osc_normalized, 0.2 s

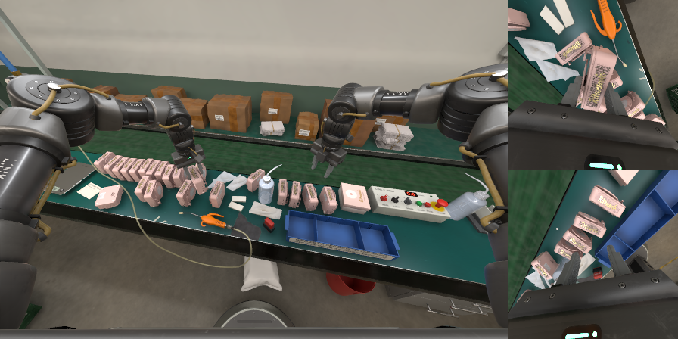R 602 -266 254, 0 0 -100, -78 -63 0, 50. L 622 251 216, 0 0 -100, -54 84 0, 41. Base. Head 0 46. Camera 131 0 743, 70 0 -72, 0 -100 0

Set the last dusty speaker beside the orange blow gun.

[0.000, 0.000, 0.000, 0.000, 0.000, 0.000, 0.09, 0.025, 0.006, -0.022, 0.000, 0.003, -0.227, 0.36, 0.000, 0.000, 0.000, 0.000, 0.000]
